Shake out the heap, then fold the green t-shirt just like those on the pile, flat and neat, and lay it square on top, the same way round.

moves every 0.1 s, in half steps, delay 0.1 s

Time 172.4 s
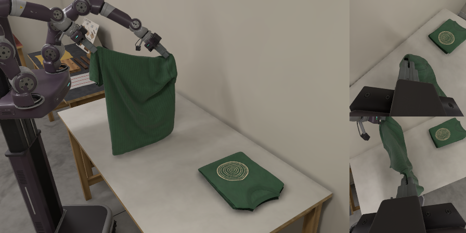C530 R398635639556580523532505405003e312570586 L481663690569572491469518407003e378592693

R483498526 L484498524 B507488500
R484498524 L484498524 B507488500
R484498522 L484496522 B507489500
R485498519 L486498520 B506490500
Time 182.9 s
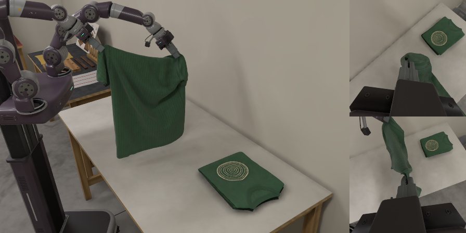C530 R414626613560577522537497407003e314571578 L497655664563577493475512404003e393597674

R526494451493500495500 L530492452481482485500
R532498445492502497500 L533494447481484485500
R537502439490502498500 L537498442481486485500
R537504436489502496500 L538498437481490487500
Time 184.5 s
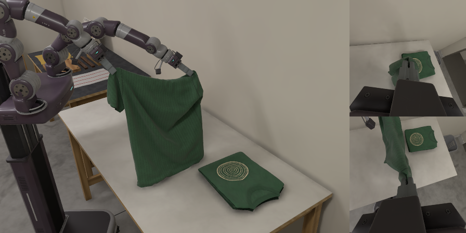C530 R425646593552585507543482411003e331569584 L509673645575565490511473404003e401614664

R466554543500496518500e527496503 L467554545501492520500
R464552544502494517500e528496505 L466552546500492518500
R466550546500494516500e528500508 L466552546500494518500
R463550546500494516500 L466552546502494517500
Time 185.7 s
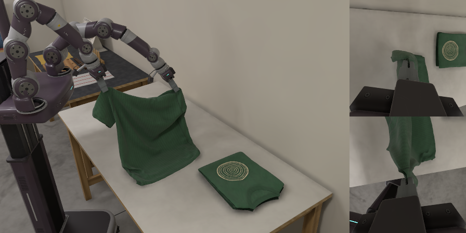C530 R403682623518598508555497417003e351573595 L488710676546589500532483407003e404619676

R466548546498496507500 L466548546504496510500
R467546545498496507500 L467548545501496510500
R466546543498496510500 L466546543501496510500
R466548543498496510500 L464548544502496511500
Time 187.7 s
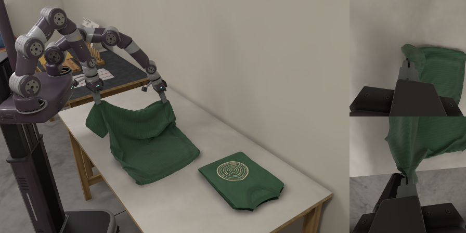C530 R386708647503600503561501421003e363589621 L471737701527596505540493409003e407633690

hold
R499498498
hold
hold
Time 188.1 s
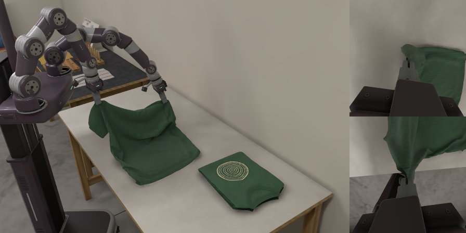C530 R386708647503600503561501421003e363589621 L471737701527596505540493409003e407633690

hold
hold
hold
hold
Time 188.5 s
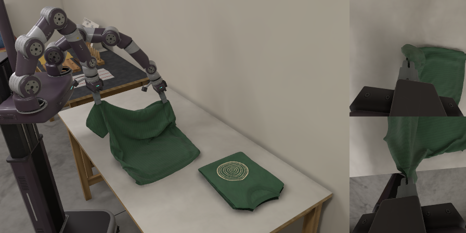C530 R386708647503600503561501421003e363589621 L471737701527596505540493409003e407633690

hold
hold
hold
hold
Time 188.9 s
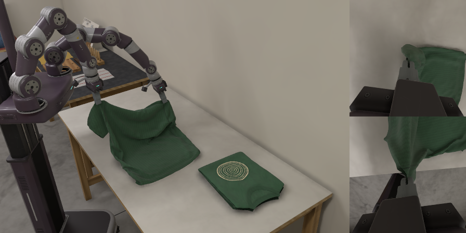C530 R386708647503600503561501421003e363589621 L471737701527596505540493409003e407633690

hold
hold
hold
hold
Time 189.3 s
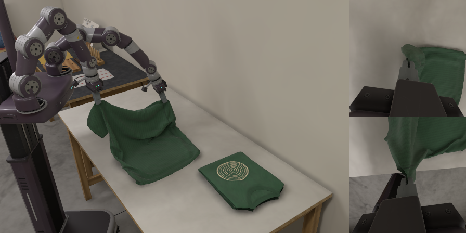C530 R386708647503600503561501421003e363589621 L471737701527596505540493409003e407633690

hold
hold
hold
hold
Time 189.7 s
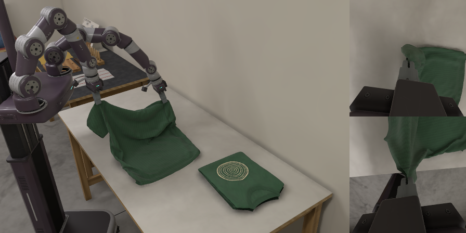C530 R386708647503600503561501421003e363589621 L471737701527596505540493409003e407633690

hold
hold
hold
R496502501 L497502500498500491500
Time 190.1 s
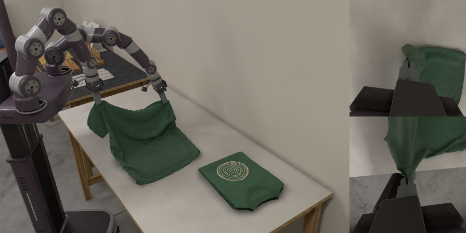C530 R386708647503600503561501421003e363589621 L471737701527596505540493409003e407633690

R494506505 L497504503494500481500
R492508509 L494506505494500478500
R492508509 L494504508496500477500
R492508507 L494506508496500477500
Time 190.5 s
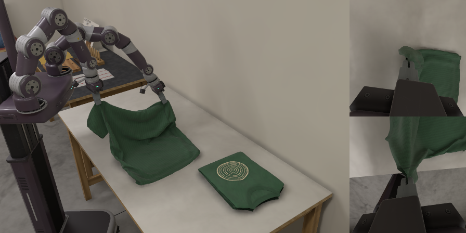C530 R386710649503600502561500421003e364590623 L471739702541591501538484409003e403633692

R494506505 L494504508496500480500
R495504504 L494500502497500487500
hold
L497500497
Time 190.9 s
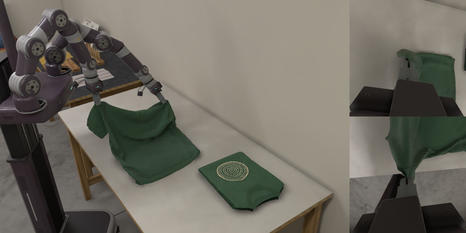C530 R385711650503600502561500421003e364591625 L470740703550586499536478409003e395640693

hold
hold
hold
hold
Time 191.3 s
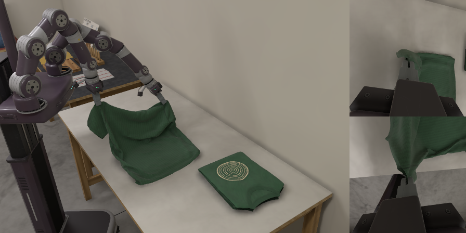C530 R385711650503600503561500421003e364591625 L470740703550587499536478409003e395640693

hold
R497496497
Re498502494 L499496498e500500500
Re495506491 Le500500500
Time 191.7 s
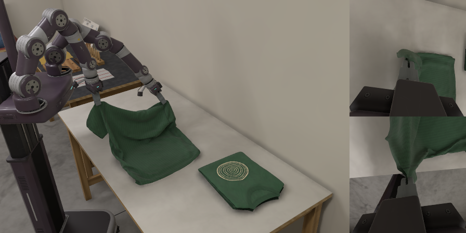C530 R385711650503600503561501421003e363591624 L471740703550587499536478410003e395640693

Re492508488 Le500500500
Re490510485 Le500500500
Re488512484 Le497502500
Re487514482 Le497502500
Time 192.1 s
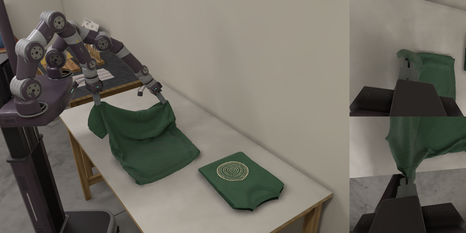C530 R385711650503600503561501421003e361594621 L470740703550587499536478409003e394640693

Re487514482 Le500502500
Re488514484 Le500502500
Re490512485 Le499502498
Re491512487 Le499502498
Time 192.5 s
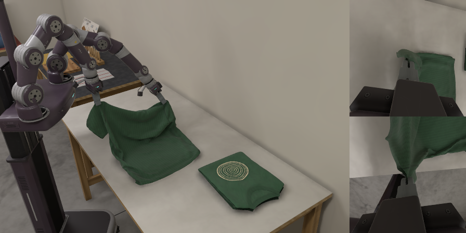C530 R385711650503600503561501421003e358596618 L470740703550587499536478409003e394640692

Re492512488 Le499504498
Re494512490 Le499502498
Re494510490 Le500502500
Re495510491 L499498498e500502500
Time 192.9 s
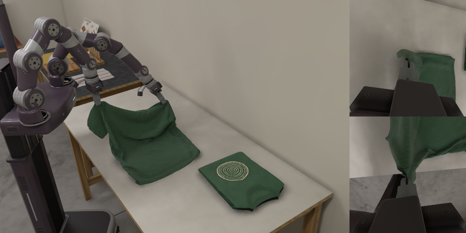C530 R385711650503600503561501421003e356599615 L470740703550587499536478409003e393641692

Re495510491 Le499504498
Re495510491 Le497504500
Re496510493 Le499504498
Re496508493 Le500502500
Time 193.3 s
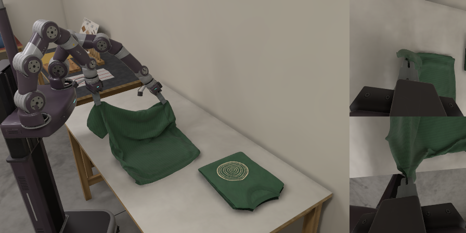C530 R385711650503600503561501421003e355601613 L470740703550587499536478409003e393642692

Re498508494 Le500502500
Re498508494 Le500504500
Re498508494 L499498498e500504500
R497500497e498508494 Le500504500
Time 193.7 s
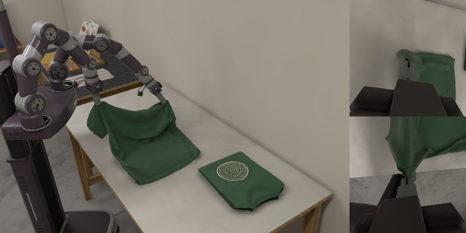C530 R385711650503600503561500421003e354602612 L470740703550587499536478409003e392642692

Re498508494 Le500504500
Re498508494 Le500502500
Re499506496 Le500502500
Re500504497 Le500502500
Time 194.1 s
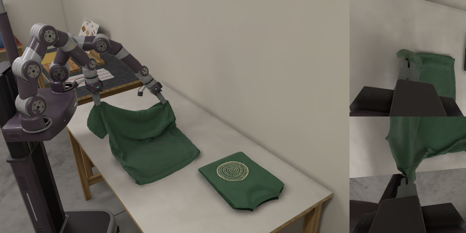C530 R385711650503600503561500421003e353604611 L470740703550587499536478410003e392642692

hold
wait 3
L499498496
R499498496 L500498494 B499501500
R502498493 L500498494 B498502500
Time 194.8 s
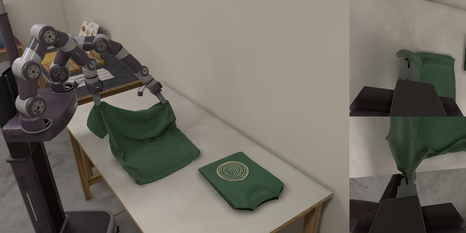C530 R385711650503600503561500421003e353604611 L470740703550587499536478409003e392642692

R501498492 L502498493 B498503500
R502498490 L502498490 B497504500
R505498488 L505498488 B497505500
R507498486 L507498486 B496506500
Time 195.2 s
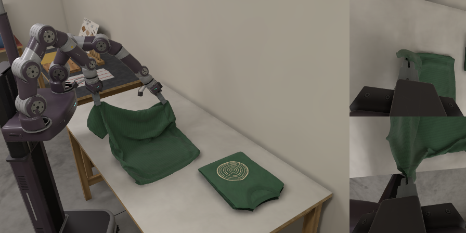C530 R385711650502600503561501421003e352604612 L470740703550587499536478409003e392642693

R507498486 L508496485 B495507500
R507500483 L507498483 B495508500
R507498481 L508496482 B494509500
R510498478 L511498480 B493509500
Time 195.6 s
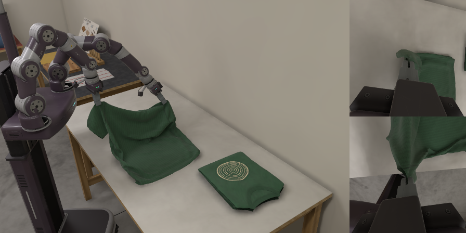C530 R385711650503600503561501421003e350603613 L470740703550587499536478409003e392642695

R510498478 L510496478 B493510500
R511498477 L510498475 B493511500
R513498475 L513498475 B493511500
R515500474 L514498477 B492511500
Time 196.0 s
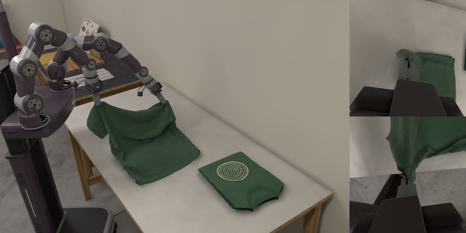C530 R385711650502600503561501421003e348603616 L470740703550587499536478409003e392642697

R515498474 L515496474 B491512501
R513498473 L515498471 B491513500
R512498471 L515496471 B491513500
R515500471 L515496471 B491514500
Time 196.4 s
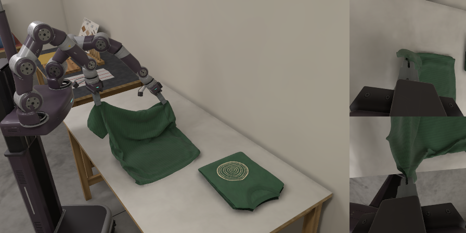C530 R385711650502600503561501421003e346603619 L471740703550587499536478410003e391643699

R516500470 L516498470 B491514500
R516498470 L518498471 B491514500
R516498470 L518498471 B490514500
R516498470 L516498470 B490514500
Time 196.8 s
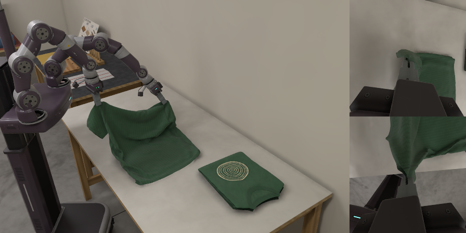C530 R385711650502600503561501421003e344603623 L471740703550587499537478410003e390644702

R513498470 L516496470500502497500 B490514500
R516498470 L516496470 B490514501
R516498470 L515498471 B491513500
R515498471 L516498473 B491513500
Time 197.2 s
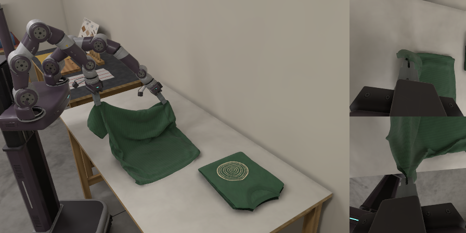C530 R385711650502600503561501421003e341603626 L470740703550586499536478409003e387646705

R515500471 L516498470 B491513500
R515500474 L515496471 B491513500
R513498475 L513498475 B492513500
R515498474 L513496475 B492512500
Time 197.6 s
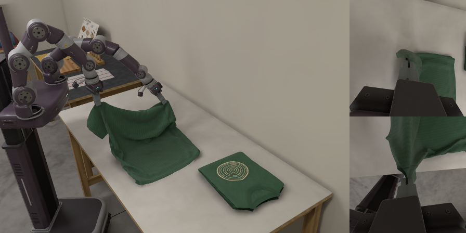C530 R385711650502600503561501421003e339603630 L471740703550586499536478409003e385649707

R514498477 L513498478 B492511500
R511498477 L513498478 B492511500
R510498478 L511498477 B493510500
R510498481 L508498479 B494509500
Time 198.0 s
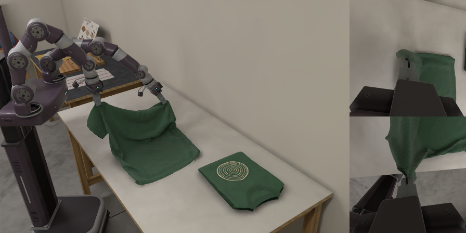C530 R385711650502600503561501421003e338604633 L471740703550586499536478409003e383653709

R510498481 L508498482 B494509501
R508498482 L510496484 B494508500
R507498486 L507498486 B495507500
R505498488 L505498488 B496506500
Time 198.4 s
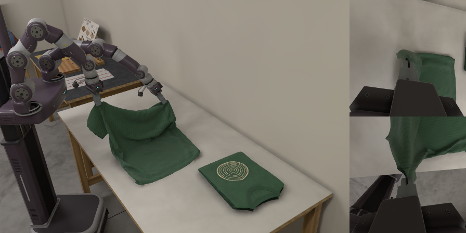C530 R385711650502600503561501421003e337604635 L470740703550586499536478409003e382655711

R505498488 L505498488 B496505500
R504498489 L505496490 B497504500
R501498492 L502496493 B498504500
R500498494 L500498494 B498503500
